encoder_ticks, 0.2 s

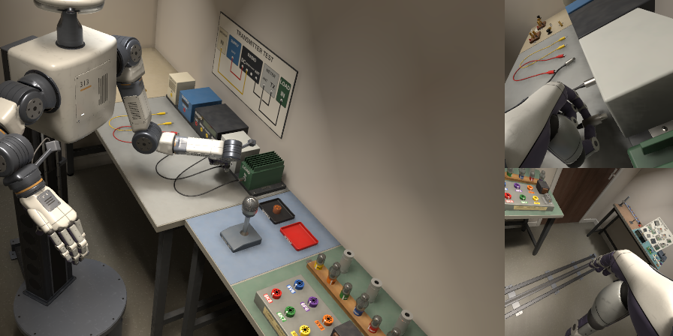R joints 3 66 36 117 72 -99 12, 423 -479 436, 0 0 -100, 100 0 0, 96, tips 15 -12 123, 21 106 124, 4 106 125, -13 107 122, -28 104 102. L joints 12 5 20 82 -41 -110 123, 388 485 40, 6 23 -97, 86 -51 -7, 2, tips 17 -34 106, 18 -57 109, 6 -45 63, -10 -43 55, -22 -42 51. Torso joints 836. Base. Camera 1001 -1082 1270, -24 78 -58, 90 41 17
2084,2794,2459,3381,2866,923,2180,96,15,-12,123,21,106,124,4,106,125,-13,107,122,-28,104,102,2185,2106,2277,2985,1585,801,3451,2,17,-34,106,18,-57,109,6,-45,63,-10,-43,55,-22,-42,51,836,0,0,2048

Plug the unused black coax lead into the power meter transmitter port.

2084,2794,2459,3381,2866,923,2181,96,15,-12,123,21,106,124,4,106,125,-13,107,122,-28,104,102,2198,2114,2281,2964,1587,807,3451,0,19,-47,99,22,-41,98,6,-45,62,-10,-43,56,-22,-42,51,836,0,0,2048
